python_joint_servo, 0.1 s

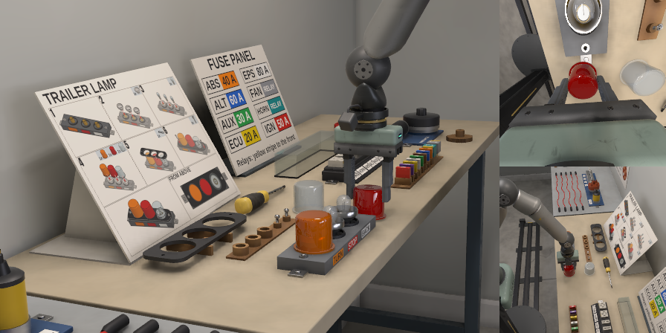R joints 84 27 0 123 0 30 -85, 83 -414 45, 0 0 -100, 1 -100 0, 54. Torso joints 489. Camera 1404 18 425, -87 -44 -23, -44 90 -4
arm.servo_j([1.461, 0.466, -0.006, 2.154, 0.004, 0.521, -1.479])
arm.gripper.move(0.054)
torso.move(0.489)

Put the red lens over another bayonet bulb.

arm.servo_j([1.460, 0.458, -0.007, 2.153, 0.004, 0.531, -1.479])
arm.gripper.move(0.049)
